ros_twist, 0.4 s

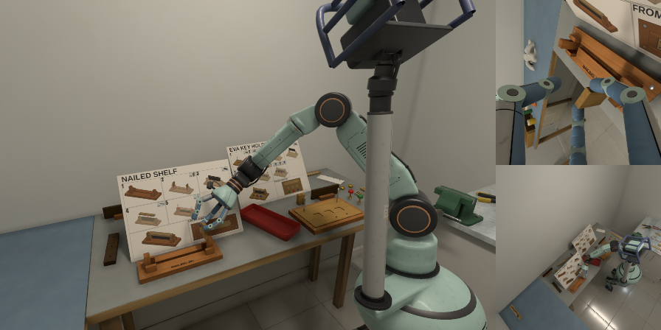R 329 530 132, -15 79 -59, -19 -61 -77, 40, tips 0 -33 147, 22 12 148, -22 12 148. Base. Camera -441 738 634, 84 -41 -35, -44 -90 0

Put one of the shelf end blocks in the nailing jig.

twist: {linear: {x: -0.004, y: 0.011, z: -0.029}, angular: {x: 0.00, y: 0.00, z: 0.00}}
gripper: {position: 0.026}
thumb: {thumb_x: 0.000, thumb_y: 0.000, thumb_z: 0.000}
index: {index_x: 0.000, index_y: 0.000, index_z: 0.000}
middle: {middle_x: 0.000, middle_y: 0.000, middle_z: 0.000}
cmd_vel: {linear: {x: 0.000, y: 0.000}, angular: {z: 0.000}}
